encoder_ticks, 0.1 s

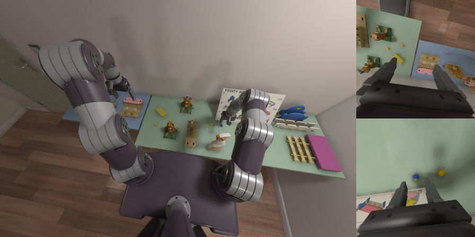R joints 13 68 14 70 1 27 -14, 517 -293 73, 0 0 -100, -1 100 0, 45. L joints 28 19 11 96 0 53 -28, 419 374 384, 0 0 -100, 0 100 0, 94. Torso joints 808. Base. Camera 10 9 910, 50 7 -86, 14 -99 0
2196,2821,2207,2850,2056,2359,1887,45,2362,2269,2179,3137,2049,2655,1734,94,808,0,0,2048

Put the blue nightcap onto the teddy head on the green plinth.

2197,2828,2207,2844,2051,2354,1889,45,2361,2270,2179,3137,2049,2655,1734,94,808,0,0,2048
